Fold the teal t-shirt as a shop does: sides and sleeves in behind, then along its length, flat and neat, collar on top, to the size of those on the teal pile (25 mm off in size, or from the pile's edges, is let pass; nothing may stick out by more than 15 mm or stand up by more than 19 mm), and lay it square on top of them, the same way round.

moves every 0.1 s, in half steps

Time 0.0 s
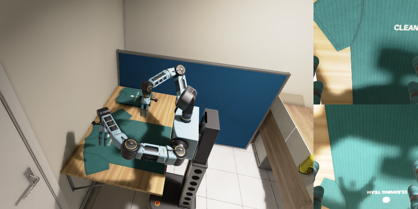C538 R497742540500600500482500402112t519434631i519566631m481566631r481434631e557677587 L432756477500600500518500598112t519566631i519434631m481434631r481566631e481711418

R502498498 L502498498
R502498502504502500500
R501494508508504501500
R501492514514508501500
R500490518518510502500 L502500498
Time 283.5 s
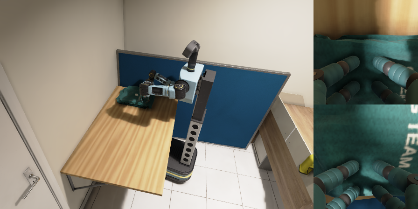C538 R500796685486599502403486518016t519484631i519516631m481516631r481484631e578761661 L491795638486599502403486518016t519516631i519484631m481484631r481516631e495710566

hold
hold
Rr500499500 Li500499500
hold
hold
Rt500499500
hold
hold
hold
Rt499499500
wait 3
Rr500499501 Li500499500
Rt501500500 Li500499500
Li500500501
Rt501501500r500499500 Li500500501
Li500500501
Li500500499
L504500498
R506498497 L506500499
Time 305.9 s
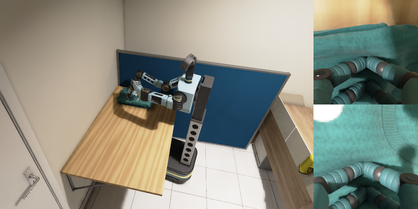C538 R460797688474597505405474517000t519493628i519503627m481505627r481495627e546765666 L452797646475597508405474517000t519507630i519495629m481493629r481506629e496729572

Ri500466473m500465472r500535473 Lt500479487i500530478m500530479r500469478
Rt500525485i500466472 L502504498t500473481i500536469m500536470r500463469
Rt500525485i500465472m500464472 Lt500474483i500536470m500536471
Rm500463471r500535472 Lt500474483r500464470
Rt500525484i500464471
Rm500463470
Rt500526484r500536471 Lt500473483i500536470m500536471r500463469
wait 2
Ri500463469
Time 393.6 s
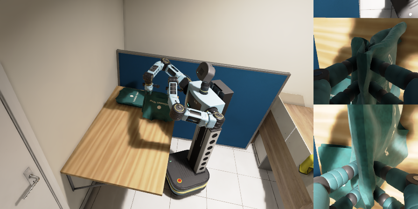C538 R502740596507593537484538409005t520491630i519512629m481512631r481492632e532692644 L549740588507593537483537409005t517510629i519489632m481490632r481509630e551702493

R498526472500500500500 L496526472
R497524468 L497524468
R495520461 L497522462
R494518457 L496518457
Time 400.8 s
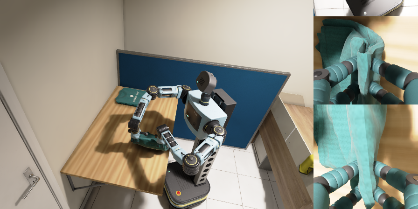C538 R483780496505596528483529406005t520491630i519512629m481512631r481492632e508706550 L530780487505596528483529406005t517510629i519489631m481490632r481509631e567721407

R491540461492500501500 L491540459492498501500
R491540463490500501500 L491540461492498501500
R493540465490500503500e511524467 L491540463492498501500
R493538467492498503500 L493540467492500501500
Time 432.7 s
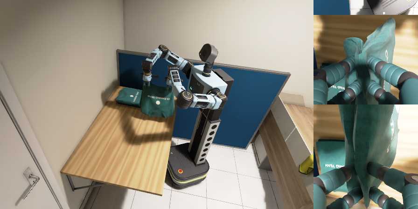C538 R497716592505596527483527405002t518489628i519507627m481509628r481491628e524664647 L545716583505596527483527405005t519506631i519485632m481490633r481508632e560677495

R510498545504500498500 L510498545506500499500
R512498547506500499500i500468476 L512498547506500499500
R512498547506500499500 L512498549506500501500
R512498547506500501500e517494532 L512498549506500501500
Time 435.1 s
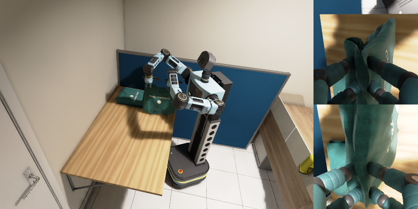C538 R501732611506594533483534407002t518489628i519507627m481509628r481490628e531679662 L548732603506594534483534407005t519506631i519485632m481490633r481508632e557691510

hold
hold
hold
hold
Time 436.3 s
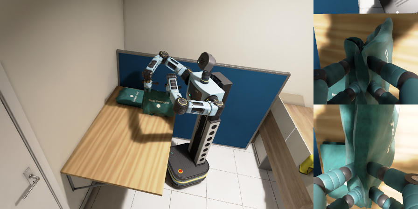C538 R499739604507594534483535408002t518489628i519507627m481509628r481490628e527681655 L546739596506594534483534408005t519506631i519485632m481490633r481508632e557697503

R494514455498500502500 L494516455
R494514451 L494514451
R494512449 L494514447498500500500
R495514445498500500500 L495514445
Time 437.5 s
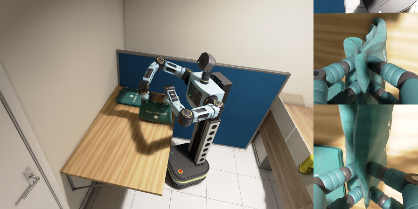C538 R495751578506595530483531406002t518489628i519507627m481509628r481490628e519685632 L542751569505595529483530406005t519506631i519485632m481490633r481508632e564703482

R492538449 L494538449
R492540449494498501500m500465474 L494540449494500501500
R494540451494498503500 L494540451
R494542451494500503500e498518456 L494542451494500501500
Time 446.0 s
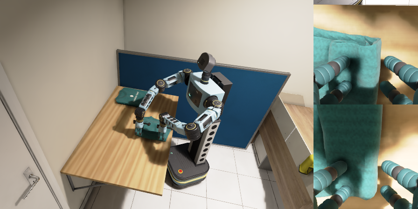C538 R486799534500600500482500402048t518467631i519530631m481531631r481469631e525718595 L534799525500600500482500402048t519533631i519469631m481470631r481531631e577719467

R502498500t500499500i500504500m500503500r500497500 L502498498t500501500i500496500m500496500r500504500
Li500501500r500499500
R502498500t500503500i500495500m500496500r500504500 L500498498
R502498500t500506499i500489499m500490499r500510499 L500498498r500499500
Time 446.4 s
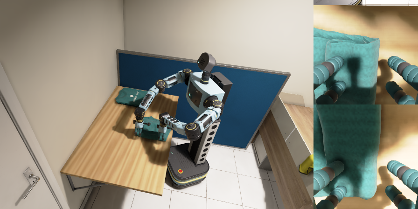C538 R486799533500600500482500402052t518466631i519534631m481534631r481466631e525718594 L534799524500600499482499402053t519535631i519465631m481465631r481535631e577719467

R502498500t500507498i500488498m500489498r500511498 L500498498
R502496498t500506499i500492499m500492499r500508499
L502498498
Rt500502501
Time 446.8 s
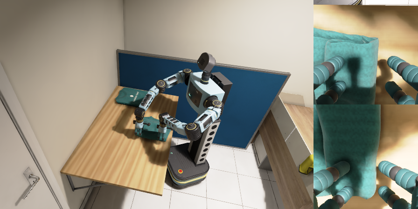C538 R486799533500600500482500402034t518473630i519523630m481524630r481476630e526719593 L534799524500600499482499402053t519534631i519465631m481466631r481534631e577719467

R502496500i500500501r500500501 L500496498
R502488502m500500501 L500488500
R502478502 L500478500
R502466504t500501500 L502468502
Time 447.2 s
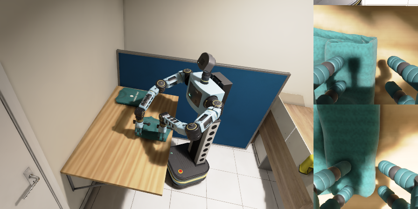C538 R486798532500600500482500402033t518474631i519523631m481524631r481476631e525718594 L533798523500600499482499402053t519534631i519465631m481466631r481534631e577718466

R504460504t500492500i500511500m500510500r500490500 L504460504
R503456506m500510500 L503456506
R501454508i500509500 L503456506
R503458508 L503458508
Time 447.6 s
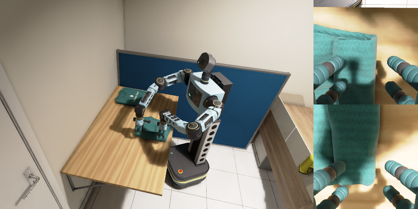C538 R486791533500600500482500402049t518467631i519532631m481532631r481468631e523713597 L534791524500600499482499402053t519534631i519465631m481466631r481534631e578715465

R501460512e491474513 L505462510
R504466518e490472523 L507464517
R505468531e485468535 L508468527
R506470543 L513472541e481484516
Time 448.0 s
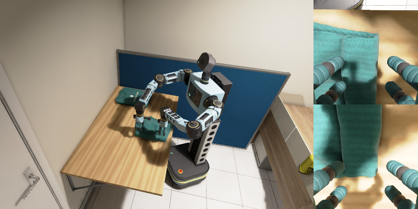C538 R486785535500600500482500402051t518466631i519533631m481533631r481466631e521708601 L535784526500600499482499402053t519534631i519465631m481466631r481534631e577712465

R507472557 L514472553
R510474567 L517474566
R512478573 L518478572
R512482575 L520484574
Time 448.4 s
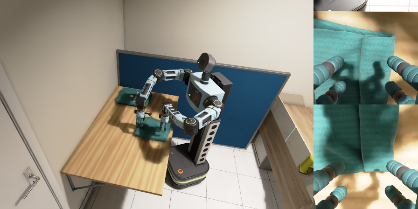C538 R487780546500600500482500402051t518466631i519534631m481533631r481466631e517703613 L537780536500600499482499402053t519534631i519465631m481466631r481534631e572710471

R512488573 L520488572502500500500
R512494569 L518494568
R511498565 L519498564
R511502563e501490556 L517502562
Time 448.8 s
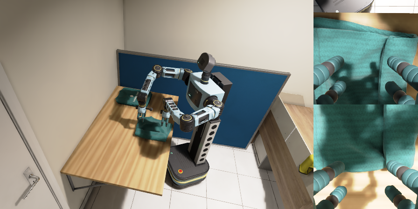C538 R489779558500600500482500402051t518466631i519534631m481533631r481466631e516700626 L540779548500600500482500402053t519534631i519465631m481466631r481534631e566711478

R511504561e502490548 L517506560
R509508559 L515508557
R509510557 L515510555
R509512555 L516512554
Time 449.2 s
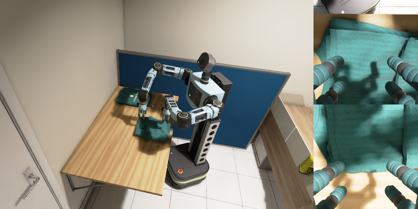C538 R490780568500600500482500402051t518466631i519534631m481533631r481466631e517699635 L542780558500600500482500402053t519534631i519465631m481466631r481534631e562712486

R510512551 L514514549
R510514549 L514516547
R508516545 L512516543
R509516541 L513516539
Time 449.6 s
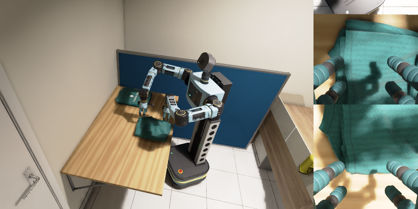C538 R491783577500600500482500402051t518466631i519534631m481533631r481466631e518699643 L544783567500600500482500402053t519534631i519465631m481466631r481534631e559715493

R507516537 L511516535
R507516531 L511516531
R506514527 L510514525
R505508516 L507508517
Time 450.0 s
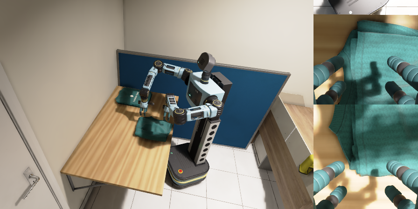C538 R492786583500600500482500402051t518466631i519534631m481533631r481466631e519701647 L545786573500600500482500402053t519534631i519465631m481466631r481534631e558717499

R505504508
hold
hold
R502498498
hold
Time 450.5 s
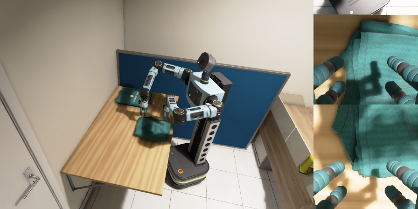C538 R492786584500600500482500402051t518466631i519534631m481533631r481466631e520701648 L546786574500600500482500402053t519534631i519465631m481466631r481534631e558717500

hold
hold
R502498496
hold
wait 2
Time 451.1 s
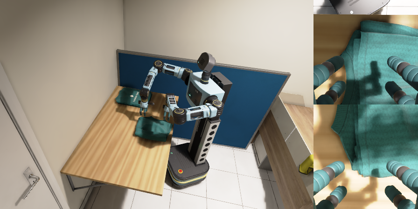C538 R492786583500600500482500402051t518466631i519534631m481533631r481466631e520701648 L546786574500600500482500402053t519534631i519465631m481466631r481534631e558717500

hold
R504504500 L504504500
R506508501 L504510502
R508516503 L504518504
R508520503e498504496 L504522504
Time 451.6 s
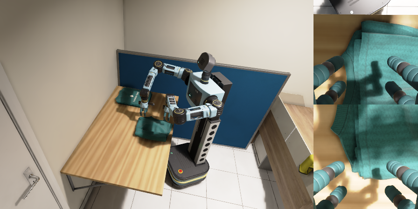C538 R493788584500600500482500402051t518466631i519534631m481533631r481466631e519701648 L546788574500600500482500402053t519534631i519465631m481466631r481534631e558718500

R508524505e498504496 L504526504
R508526503 L503528506
R510528505 L503530506
R510528503 L503530508
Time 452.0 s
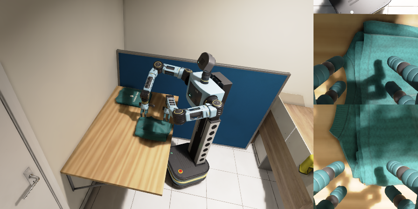C538 R494793584500600500482500402051t518466631i519534631m481533631r481466631e519702648 L546793575500600500482500402053t519534631i519465631m481466631r481534631e558720502

R510528505 L505532508
R510528505 L503530506
R510528505 L503528506
R510526503 L504526504
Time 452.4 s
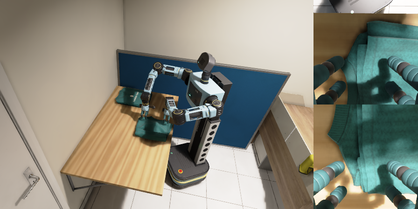C538 R495798585500600500482500402051t518466631i519534631m481533631r481466631e519705647 L546799577500600500482500402053t519534631i519465631m481466631r481534631e558723504

R508522503 L504522504
R506516502 L504516504
L504510502
hold
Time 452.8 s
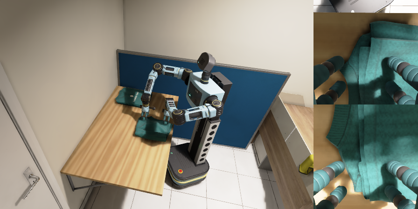C538 R496801586500600500482500402051t518466631i519534631m481533631r481466631e519706647 L546801578500600500482500402053t519534631i519465631m481466631r481534631e559725505

hold
hold
R502502498 L504504498498500500500
R502506498498500500500 L504508498496500502500
R502510500 L506512499494500501500
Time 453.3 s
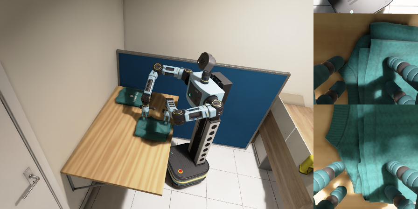C538 R496802586501600500482500402051t518466631i519534631m481533631r481466631e519707647 L547803578500600499482498402053t519534631i519465631m481466631r481534631e559725506

R500512500496500502500 L506516499494500501500
R500512500 L506518499494500501500
R500514500496500502500 L506518499494500501500
R502512500 L506516499494500501500
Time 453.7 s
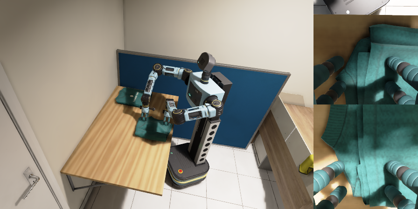C538 R495804586500600498482498402051t518466631i519534631m481533631r481466631e519708647 L547806577499600495482495402053t519534631i519465631m481466631r481534631e559726508

R502510500 L506512501
L504508500
R502502498
hold
hold
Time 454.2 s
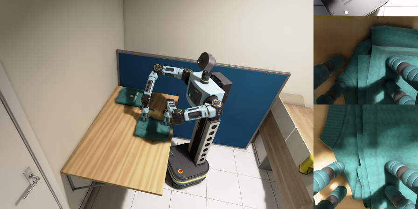C538 R495805586500600497482497402051t518466631i519533631m481534631r481466631e519709647 L547807578499600493482493402053t519534631i519465631m481466631r481534631e559727510

hold
R502498498t500505500i500495500m500495500r500505500 L502500496t500495500i500505500m500505500r500495500
R501498494 L502500494
R501498492t500505500 L501500492t500495500i500505500m500505500r500495500
R501498492t500505500i500496500m500495500r500504500 L501498492t500495500i500505500m500505500r500495500
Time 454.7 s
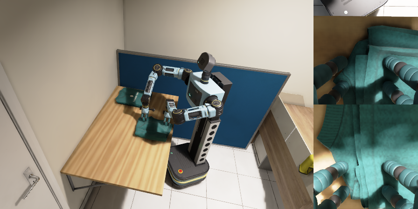C538 R495805585500600497482497402042t518471631i519529631m481529631r481471631e519709647 L547807577499600493482493402043t519530631i519470631m481470631r481530631e559727509

R501498494t500504500i500496500m500495500r500504500 L501498492t500495500i500505500m500505500r500495500
R501498494t500504500i500496500r500504500 L501498492t500495500i500505500m500505500r500495500
R501500492t500504500i500496500m500496500r500504500 L501500492t500494500i500505500m500505500r500495500
R501500492t500504500i500496500m500496500r500504500 Lt500494500i500505500m500505500r500495500
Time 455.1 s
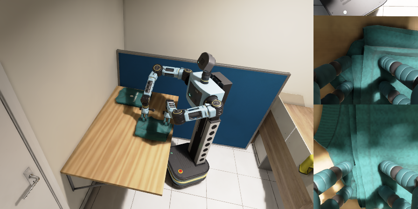C538 R495805584500600497482497402032t518477631i519525631m481524631r481475631e519709646 L547807576499600493482493402032t519524631i519476631m481476631r481525631e559727508

R501498492t500504500i500496500m500496500r500504500 L502500494t500494500i500505500m500505500r500495500
R503498492t500504500i500496500m500496500r500504500 L503500492t500494500i500505500m500505500r500495500
R503498492t500504500i500496500m500496500r500504500 L501498492t500494500i500505500m500505500r500495500
Rt500504500i500496500m500496500r500504500 L501498492t500494499i500504500m500505500r500495500
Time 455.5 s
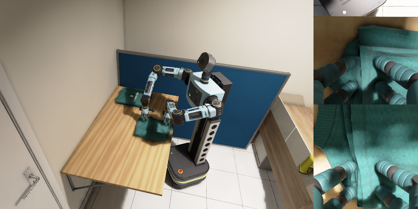C538 R495805583500600497482497402023t518482631i519520631m481520631r481480631e518709645 L547807574499600493482493402019t519517632i519481631m481481631r481520631e559726507

R501498494t500504500i500501500m500496500r500499500 L501500492t500494499i500504500m500505500r500495500
R501498492t500504500m500496500 L501500492t500494500i500505500m500505500r500495500
R501498492t500504500m500496500 L501500492m500505500r500495500
R501498492t500504500m500501500 L501500492t500495500i500505500m500505500r500495500
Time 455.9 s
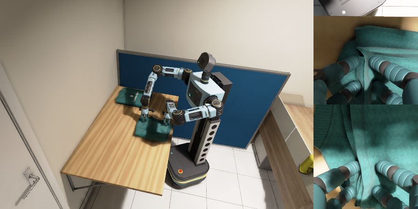C538 R495805582500600497482497402019t518486631i519521631m481516631r481478631e518710644 L547807573499600493482493402009t519511631i519485631m481486631r481516631e559726506

R501500492t500504500 L501500492t500494500i500505500m500506500r500495500
R501500492t500504500 L501500492t500494500i500505500m500506500r500494500
Rt500504500 Lt500494500i500506500m500506500r500494500
R501498494t500504500 L501500494t500493499i500507499m500506499r500494499
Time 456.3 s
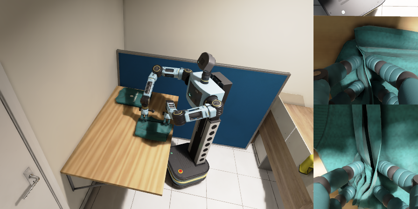C538 R494805581500600497482497402014t518491631i519521631m481518631r481478631e518710643 L547807573499600493482493402003t519506632i519487632m481491632r481512632e559726505

Rt500504500e499494494 Li500503499m500507499r500493499
Rt500504500 Lt500498499m500507499r500492499
Rt500504500 Lt500496498i500506498m500504498r500496498
Rt500505500 Lt500485492i500523489m500521489r500479489
